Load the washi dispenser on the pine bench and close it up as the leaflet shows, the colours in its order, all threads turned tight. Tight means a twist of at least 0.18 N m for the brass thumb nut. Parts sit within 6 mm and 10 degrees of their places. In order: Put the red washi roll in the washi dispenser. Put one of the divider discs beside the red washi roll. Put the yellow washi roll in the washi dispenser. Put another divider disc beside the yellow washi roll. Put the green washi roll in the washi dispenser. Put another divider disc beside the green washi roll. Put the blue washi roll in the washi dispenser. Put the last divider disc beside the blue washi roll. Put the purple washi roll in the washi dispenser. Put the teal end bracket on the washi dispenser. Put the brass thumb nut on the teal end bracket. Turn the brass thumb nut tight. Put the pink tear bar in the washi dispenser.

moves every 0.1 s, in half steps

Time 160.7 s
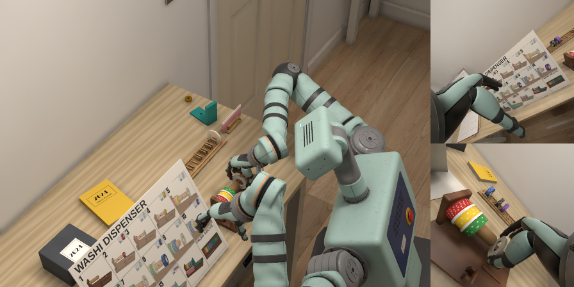C544 R510863584500600500416500555029t513511605i513567605m505538553e548816643 L498802489500600500595500467081t513510603i518411604m503410605e528807426

hold
R498498496
R495496490
R493496488
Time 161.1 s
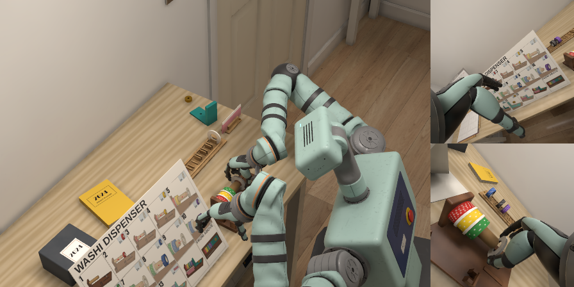C544 R509863582501600500416500555029t513511605i513567605m505538553e547816642 L498802489500600500595500467081t513510603i518411604m503410605e528807426

R495498488
R497498492
R500496498
hold
hold
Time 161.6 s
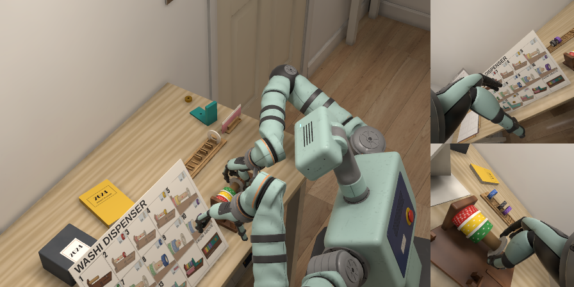C544 R508863581501600500416500555029t513511605i513567605m505538553e546816640 L498802489500600500595500467081t513510603i518411604m503410605e528807426

hold
R502498498
R500498496
hold
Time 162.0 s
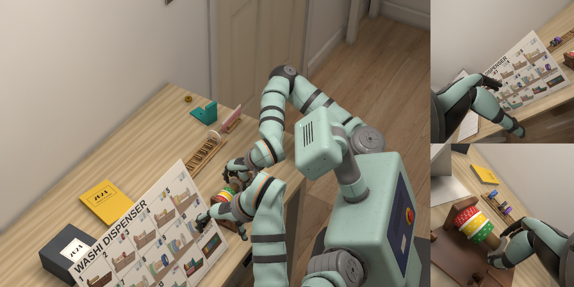C544 R508863580501600500416500555029t513511605i513567605m505538553e545816640 L498802489500600500595500467081t513510603i518411604m503410605e528807426

R502496500
hold
hold
R500498496
R495498488500500502500
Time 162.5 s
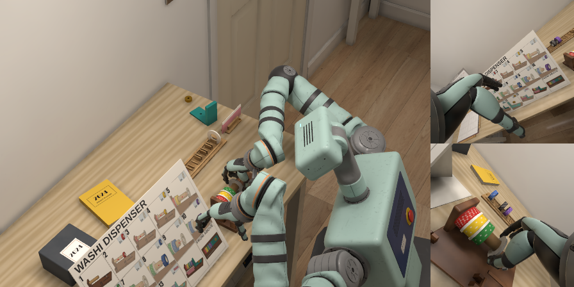C544 R507863579500600500416500555029t513511605i513567605m505538553e545816639 L498802489500600500595500467081t513510603i518411604m503410605e528807426

R491496481
R486496477
R487496479
R491498481
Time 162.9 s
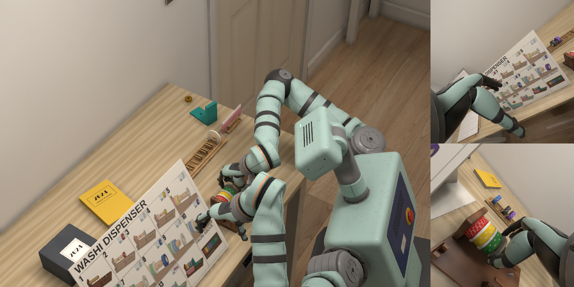C544 R504863574500600501416500555029t513511605i513567606m505538553e541815634 L498802489500600500595500467081t513510603i518411604m503410605e528807426

R497498490
hold
R502496502
hold
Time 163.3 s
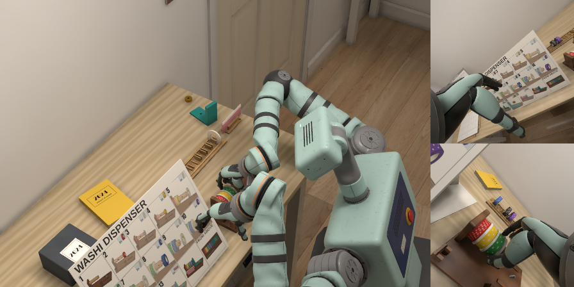C544 R503863574500600500416500555029t513511605i513567606m505538553e541815633 L498802489500600500595500467081t513510603i518411604m503410605e528807426

Rt501511499i501489499
R502496500t500504500i500496500
Rt500499500i500501500
R504494502t500499500i500501500
R504492502t500498500i500502500
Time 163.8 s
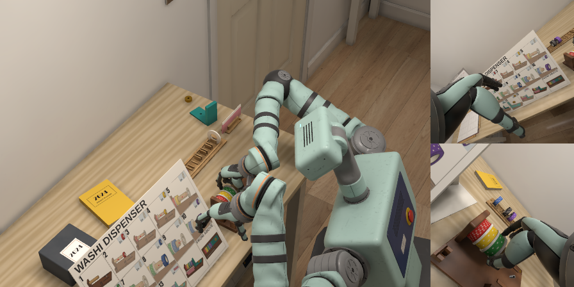C544 R503863573500600500416500555032t513509605i513569606m505538553e541815633 L498802489500600500595500467081t513510603i518411604m503410605e528807426

R502480502t500498500i500502500e500502502
R498466502t500496500i500504500e502498502
R487458511496500502500t500497500m500499502
R469458522492500505500m500499506
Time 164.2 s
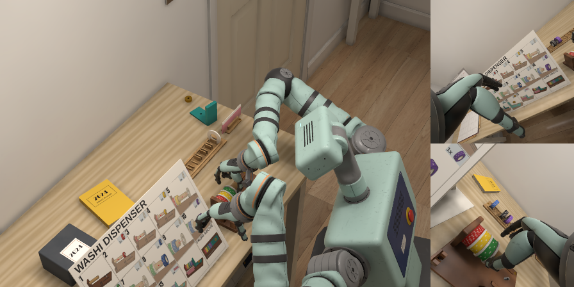C544 R502856574499600499416500555037t513506605i513573606m505537553e542813634 L498802489500600500595500467081t513510603i518411604m503410605e528807426

R448476536487500509500m500498506
R431496547481500511500m500500505
R423508553479500513500m500500504e501592538
R419512555479500515500
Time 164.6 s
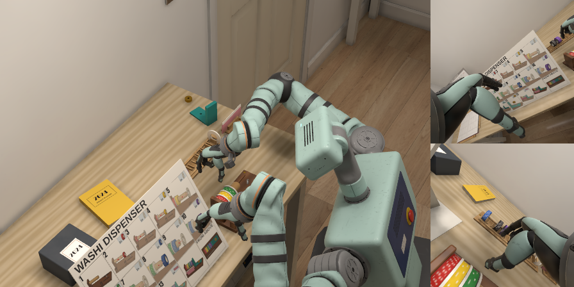C544 R487854583492599486416501555037t513505605i513573606m505536560e543826642 L498802489500600500595500467081t513510603i518411604m503410605e528807426

R417512554479500515500m500500502
R419512545481502515500
R421514521485502513500
R423516493491500511500
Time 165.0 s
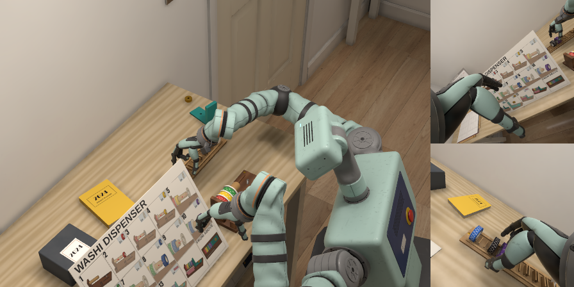C544 R468857592484595472417501555037t513505605i513573606m505536562e543840644 L498802489500600500595500467081t513510603i518411604m503410605e528807426

R433520464495500508500
R447526451
R467534462
R487542481500500502500
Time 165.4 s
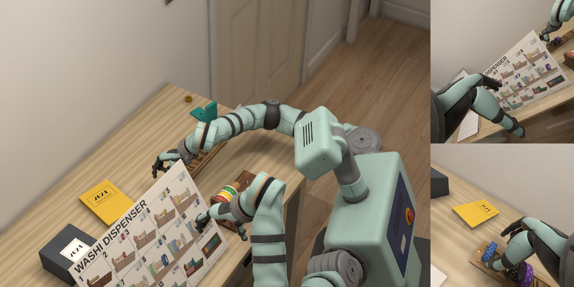C544 R456864584481594470417501555037t513505605i513573606m505536562e536845634 L498802489500600500595500467081t513510603i518411604m503410605e528807426

R500542494
R504534498
R502516500
R502502500
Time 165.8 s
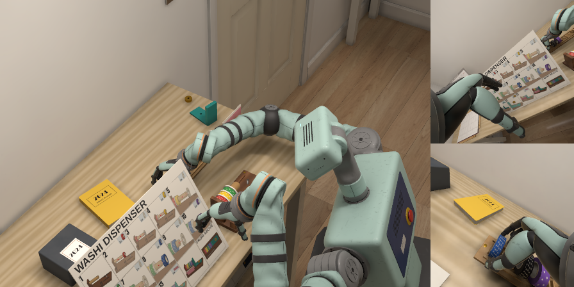C544 R455872583481594470416500555037t513505605i513573606m505536562e536850634 L498802489500600500595500467081t513510603i518411604m503410605e528807426

hold
hold
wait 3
R504496504
hold
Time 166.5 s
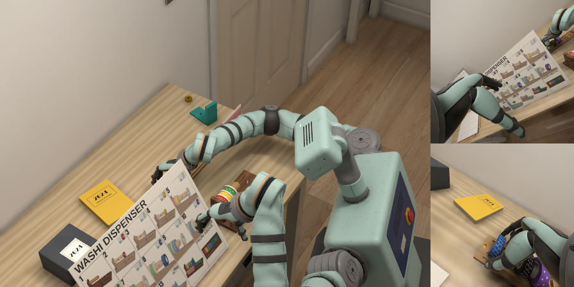C544 R455872584481594470417500555037t513505605i513573606m505536562e536850634 L498802489500600500595500467081t513510603i518411604m503410605e528807426

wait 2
Rt500504500i500496500
R502496500t500510500i500490500
Rt500511500i500490500
Rt500500499i500500499
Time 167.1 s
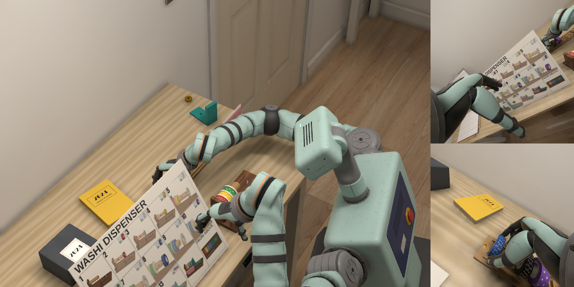C544 R455872584481594470417500555027t513512605i513566606m505536562e536850634 L498802489500600500595500467081t513510603i518411604m503410605e528807426

Rt500503499i500496499m500500499
Rt501508499i501491499m500500497
R502490502t501510499i501490499
R502476502t501512499i501489499m500500497
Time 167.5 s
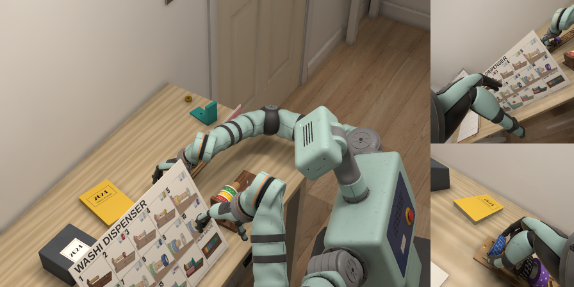C544 R455870584481594470417500555026t513512604i513565605m505536559e536850634 L498802489500600500595500467081t513510603i518411604m503410605e528807426

R506458504m500500497
R511440507
R521440521i501489498m500500497
R535458542
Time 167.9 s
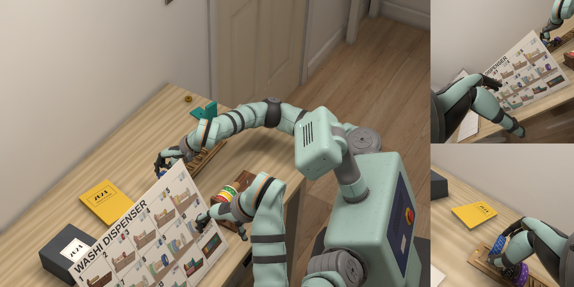C544 R458859587480593470417500555026t513513604i513565605m505536556e537844636 L498802489500600500595500467081t513510603i518411604m503410605e528807426

R553476551
R571490549m500500498
R585494536
R593498514
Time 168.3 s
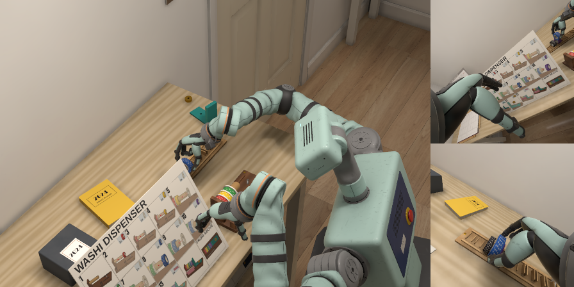C544 R474857596479593470417499555026t513513604i513565605m505536554e547842649 L498802489500600500595500467081t513510603i518411604m503410605e528807426

R598498498m500501499
R600500489
R597500488
R597500486
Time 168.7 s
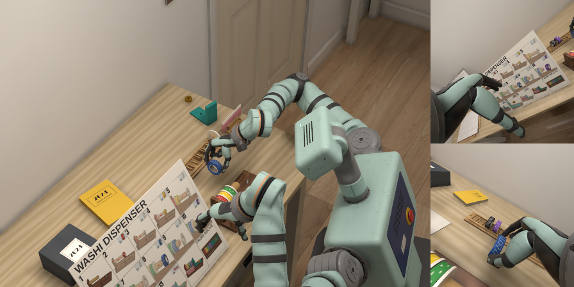C544 R496858593479593471417499555026t513513604i513565605m505537553e557837657 L498802489500600500595500467081t513510603i518411604m503410605e528807426

R591506478e523482513
R578516469
R556520466
R532518470
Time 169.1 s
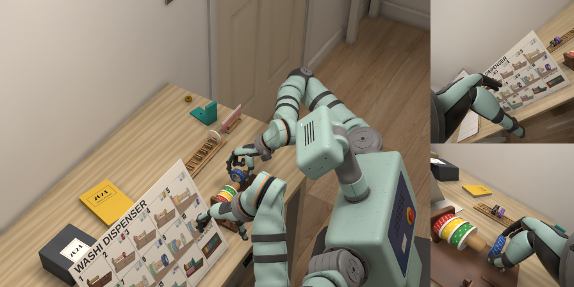C544 R510862587480593471417499555026t513513604i513565605m505537553e560833658 L498802489500600500595500467081t513510603i518411604m503410605e528807426

R517512479
hold
R504498498
hold
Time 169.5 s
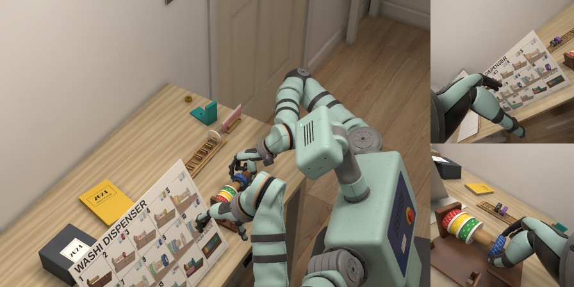C544 R511863585481594470417500555026t513513604i513565605m505537553e558832656 L498802489500600500595500467081t513510603i518411604m503410605e528807426

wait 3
R502498498
hold
hold
R502496500
hold
